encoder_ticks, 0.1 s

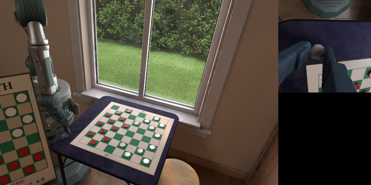R joints 44 32 138 40 20 -63, 302 -192 746, 8 22 -97, 34 91 24, 28. Torso joints 104. Base. Camera 856 -853 1484, -21 84 -50, 96 28 7
2554,2417,3620,2502,2270,1331,28,104,0,0,2048

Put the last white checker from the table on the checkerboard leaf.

2513,2414,3599,2486,2283,1391,19,104,0,0,2048
